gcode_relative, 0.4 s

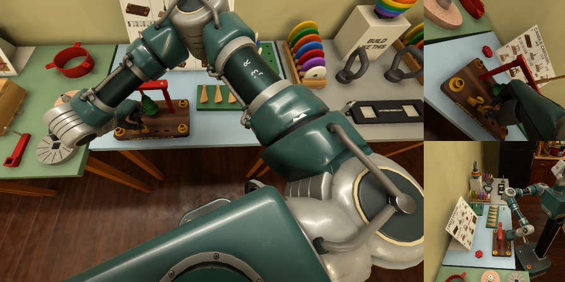R 461 83 897, -8 -31 -95, 95 -30 2, 0, tips 15 39 125, 16 56 125, 6 44 72, -10 40 64, -21 39 57. Base. Camera 109 -25 1377, 38 -17 -91, -40 -92 0

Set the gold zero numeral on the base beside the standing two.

G91 G1 X0.1 Y0.0 Z-4.7
